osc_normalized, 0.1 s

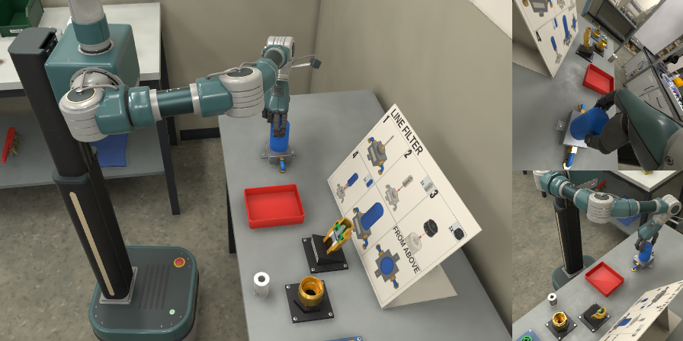R 504 90 114, 0 0 -100, -9 -100 0, 48, tips 17 15 125, 24 79 125, 6 78 125, -10 41 57, -22 41 51. Base. Camera 425 -958 968, 1 71 -70, 100 0 1

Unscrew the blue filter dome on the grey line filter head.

[0.000, 0.002, 0.001, 0.001, -0.005, 0.329, 0.30, 0.000, 0.000, 0.000, 0.000, 0.000, 0.000, 0.000, 0.000, 0.000, 0.002, 0.011, -0.005, 0.000, 0.000, 0.000, 0.000, 0.000, 0.000]
